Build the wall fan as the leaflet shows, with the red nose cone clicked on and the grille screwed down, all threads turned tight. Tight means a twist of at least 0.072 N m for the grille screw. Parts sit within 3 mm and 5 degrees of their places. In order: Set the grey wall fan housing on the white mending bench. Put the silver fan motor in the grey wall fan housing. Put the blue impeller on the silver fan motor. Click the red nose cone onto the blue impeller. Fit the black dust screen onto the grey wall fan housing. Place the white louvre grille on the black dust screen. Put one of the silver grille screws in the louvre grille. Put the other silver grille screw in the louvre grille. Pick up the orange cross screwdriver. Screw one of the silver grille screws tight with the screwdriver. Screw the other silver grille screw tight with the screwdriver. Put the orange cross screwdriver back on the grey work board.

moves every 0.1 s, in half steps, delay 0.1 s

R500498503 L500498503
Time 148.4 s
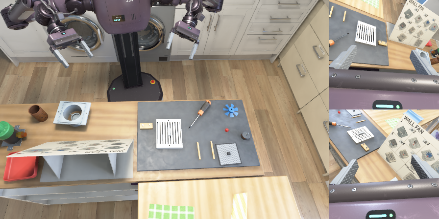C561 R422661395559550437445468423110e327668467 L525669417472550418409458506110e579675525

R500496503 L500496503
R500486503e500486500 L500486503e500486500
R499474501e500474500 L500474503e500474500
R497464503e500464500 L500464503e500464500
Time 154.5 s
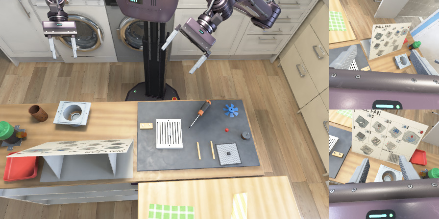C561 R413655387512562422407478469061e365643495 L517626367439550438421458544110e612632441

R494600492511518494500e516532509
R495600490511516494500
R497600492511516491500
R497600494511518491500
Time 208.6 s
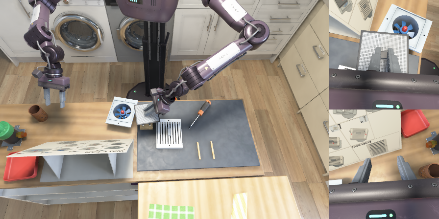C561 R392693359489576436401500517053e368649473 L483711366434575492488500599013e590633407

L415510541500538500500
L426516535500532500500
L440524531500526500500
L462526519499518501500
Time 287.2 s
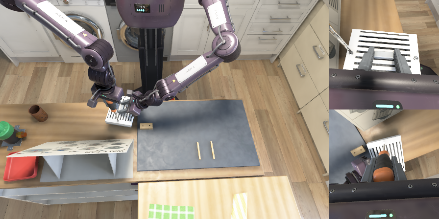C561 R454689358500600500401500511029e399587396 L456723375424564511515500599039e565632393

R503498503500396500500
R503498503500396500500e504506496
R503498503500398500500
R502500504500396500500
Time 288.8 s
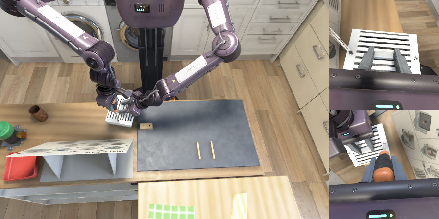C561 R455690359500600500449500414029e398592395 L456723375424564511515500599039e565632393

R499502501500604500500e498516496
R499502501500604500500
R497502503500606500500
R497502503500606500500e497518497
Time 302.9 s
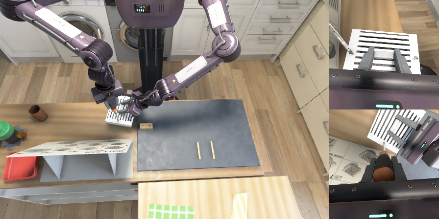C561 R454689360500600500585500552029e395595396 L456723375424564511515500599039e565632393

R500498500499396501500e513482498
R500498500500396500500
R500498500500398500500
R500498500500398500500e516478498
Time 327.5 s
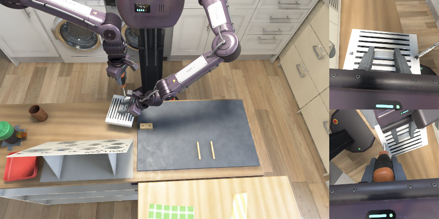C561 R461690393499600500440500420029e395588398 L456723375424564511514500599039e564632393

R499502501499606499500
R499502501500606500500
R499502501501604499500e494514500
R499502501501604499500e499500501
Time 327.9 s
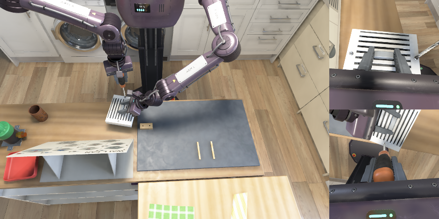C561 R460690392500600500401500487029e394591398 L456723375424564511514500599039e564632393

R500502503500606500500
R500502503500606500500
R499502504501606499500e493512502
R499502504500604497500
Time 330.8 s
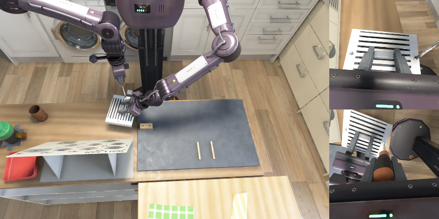C561 R460689393500600500455500589029e392591399 L456723375424564511514500599039e565632393

R501500501500396500500
R501498501500396500500e508486500
R503498503500396500500
R503498503500396500500
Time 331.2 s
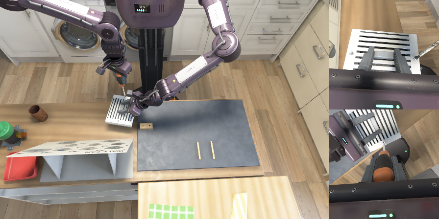C561 R460689392500600500405500530029e394588399 L456723375424564511514500599039e564632393

R501498501500396500500e508486500
R501500501500396500500
R503500503500396500500
R503498503500398500500e507484501
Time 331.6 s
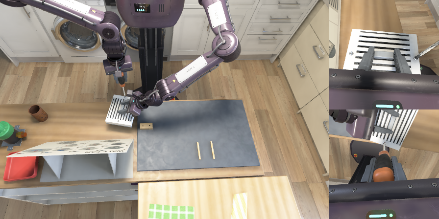C561 R460689392500600500408500462029e395586399 L456723375424564511514500599039e564632393

R502498504500398500500
R502498504500396500500
R502498504500396500500e507486501
R502500504500396500500
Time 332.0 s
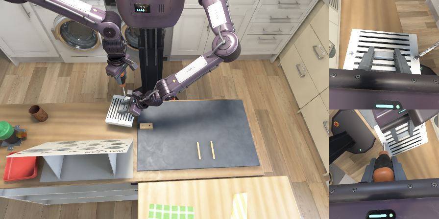C561 R461689393500600500462500407029e397583399 L456723375424564511514500599039e564632393

R499498504500396500500
R499498504500396500500e494508500
R499500504500404500500
R500506503500440500500
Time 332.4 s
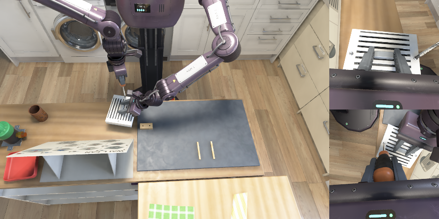C561 R461689393500600500548500413029e397582400 L456723375424564511514500599039e565632393

R501510501500488500500
R501508501500542500500
R500504500500584500500
R500502500501600499500e494516497
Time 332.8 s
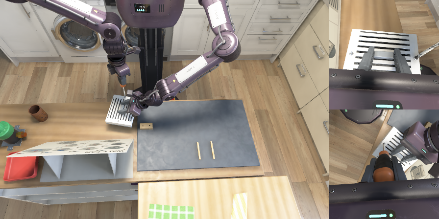C561 R461690393499600500543500410029e397584399 L456723375424564511514500599039e564632393

R500502500501604499500
R500502500500606500500
R501502501500606500500
R499502501500606500500e494514497
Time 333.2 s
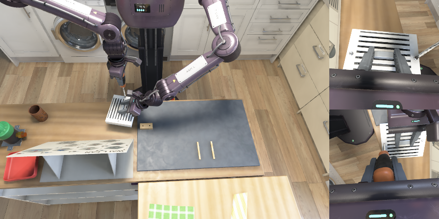C561 R461690393500600500467500406029e396588398 L456723375424564511514500599039e564632393

R499502501499606499500
R499502501500604500500
R499502501501604499500e494512500
R499502501501606499500
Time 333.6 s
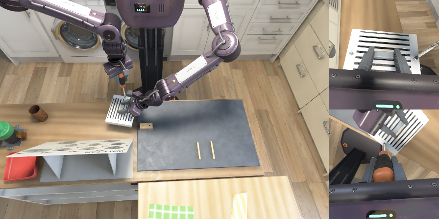C561 R460690392500600500409499458029e394590398 L456723375424564511515500599039e564632393

R500502503500606500500e499504499
R500502503500606500500
R499502504500606500500e496510499
R499502504500604497500
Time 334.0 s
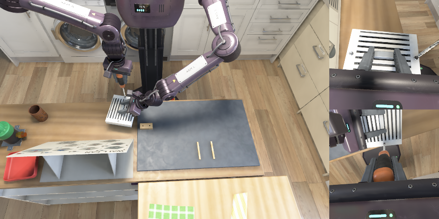C561 R460690392499600500404499527029e394591398 L456723375424564511515500599039e564632393

R499502504500604497500
R500502503501606499500e499514499
R500502503501606499500
R502502504500604500500
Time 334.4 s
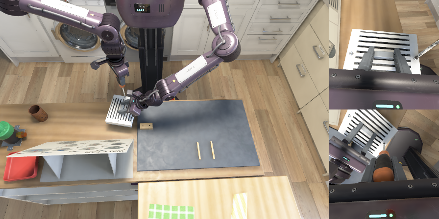C561 R459690393500600500460500592029e392594399 L456723375424564511515500599039e564632393

R502502504500606500500e500510497
R502502504500606500500
R502502504499604499500e500502500
R502502504499604499500
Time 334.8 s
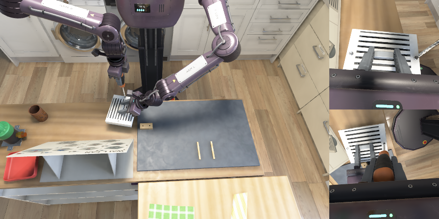C561 R460690393499600500538500593029e392595398 L456723375424564511515500599039e564632393

R503502503501598499500e499506499
R501502501501562499500
hold
hold
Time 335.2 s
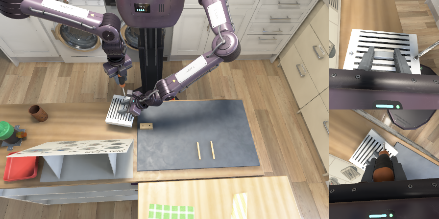C561 R460690393499600500581500559029e392596398 L456723375424564511515500599039e564632393

hold
hold
R500496503
R500490503499494499500
R501490501500456500500
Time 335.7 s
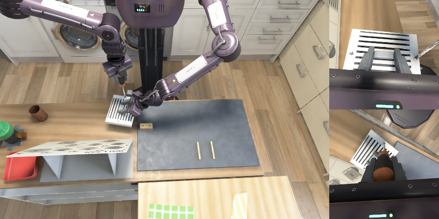C561 R460690393500600500581500558029e391596398 L456723375424564511514500599039e564632393

R500494500500416500500e504488501
R500498500500400500500
R500498500500398500500
R500498500500398500500e506488500
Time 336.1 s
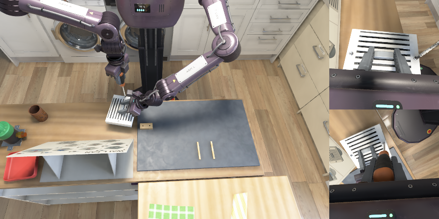C561 R460689393500600500523500597029e391594399 L456723375424564511514500599039e564632393

R500498500499396501500
R500500500499396501500
R501498499500398500500e504488501
R501498499500396500500
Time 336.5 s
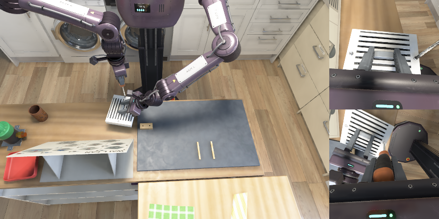C561 R460689393500600500455500589029e392592399 L456723375424564511514500599039e564632393

R501498501500396500500
R501498501500396500500e506486500
R503500503500396500500
R503500503500396500500
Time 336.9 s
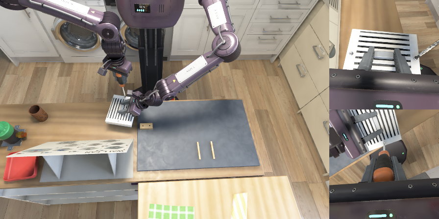C561 R460689392500600500405500530029e394589399 L456723375424564511514500599039e565632393

R501498501500396500500e507486501
R501498501500398500500
R503498503500396500500
R503498503500396500500e508486500
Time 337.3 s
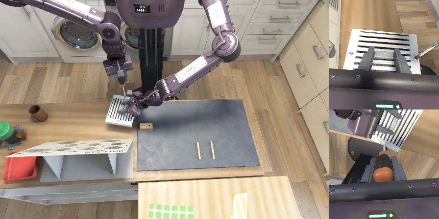C561 R460689392500600500417500444029e396585399 L456723375424564511514500599039e564632393

R502500504500398500500
R502500504500396500500
R502498504500396500500e509484503
R502498504500396500500
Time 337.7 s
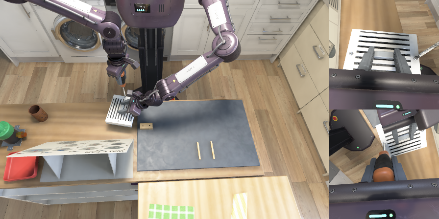C561 R461689393500600500482500402029e397582400 L456723375424564511514500599039e564632393

R499498504500396500500e499500501
R499498504500398500500e496512499
R499500504500404500500
R500506503501440501500
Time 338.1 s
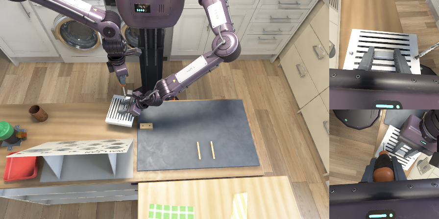C561 R460689393500600500556500417029e397582400 L456723375424564511514500599039e565632393

R500512503501488501500
R501508501500542500500
R501502501500582500500
R500502500500600500500e493514496
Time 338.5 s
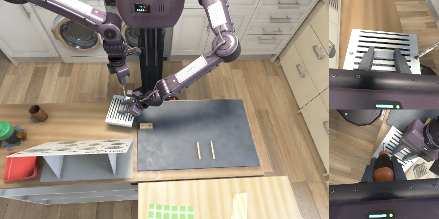C561 R461690393499600500535500406029e397584399 L456723375424564511514500599039e564632393

R500502500500606497500
R500502500499606499500
R500502500500606500500e496514496
R500502500501606499500
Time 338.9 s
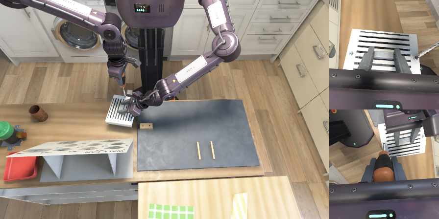C561 R461690393500600500457500410029e396587398 L456723375424564511514500599039e564632393

R499502501500606500500
R499502501500604500500e497514497
R499502501500606500500
R499502501500606500500
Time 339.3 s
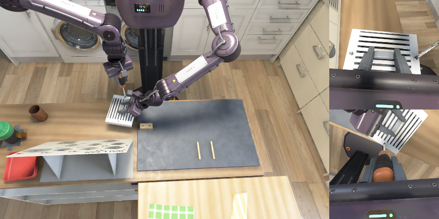C561 R460690392500600500409500458029e394589398 L456723375424564511514500599039e564632393

R499502501500606500500e499504499
R499502504500606500500
R499502504499604499500e497506500
R499502504500604497500
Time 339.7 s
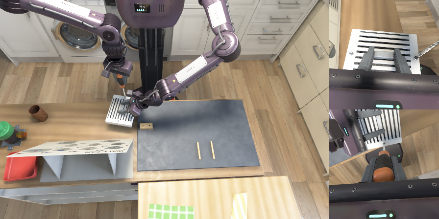C561 R460690392499600499411500545029e393591398 L456723375424564511515500599039e564632393

R500502503501606499500
R500502503501606499500e499516499
R500502503501606499500
R502502504500606500500
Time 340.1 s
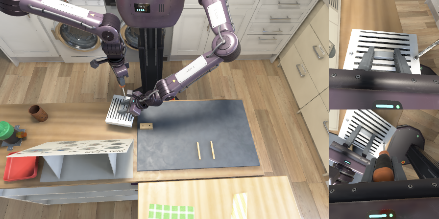C561 R459690393500600500470500595029e392594398 L456723375424564511515500599039e564632393

R502502504500606500500e500512497
R502502504499606499500
R502502504499604499500e497506500
R502502504499604499500e500498500
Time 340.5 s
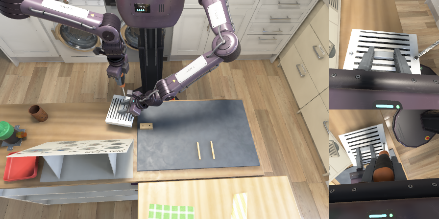C561 R460690393499600500547500588029e392596398 L456723375424564511514500599039e564632393

R503502503500598500500
R501502501501560499500
R499502501500522497500
R500502503
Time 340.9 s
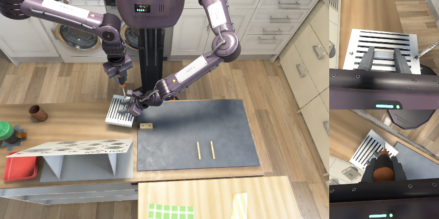C561 R460690393500600500581500558029e392596398 L456723375424564511514500599039e564632393

hold
hold
hold
R501496501500500500500
R501490501500494500500
